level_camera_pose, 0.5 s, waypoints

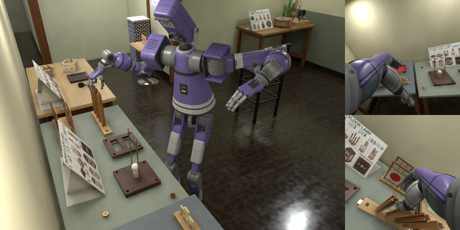R -502 781 1677, -1 100 0, -88 -1 -48, 42, tips 15 18 124, 24 75 125, 6 75 125, -10 40 66. L 270 605 1109, -41 91 6, 66 26 70, 96, tips 15 12 123, 21 -106 124, 4 -106 125, -13 -107 122. Base. Camera 1095, -1 51 86, 100 2 0
R374695669499600500412499452042t500500500i500500500m500500500r500500500 L567651527459591506566526570096t500500500i500500500m500500500r500500500 B500500500

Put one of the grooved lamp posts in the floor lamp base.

R375701669498600500413499450038t500504500i500498500m500499500r500500501
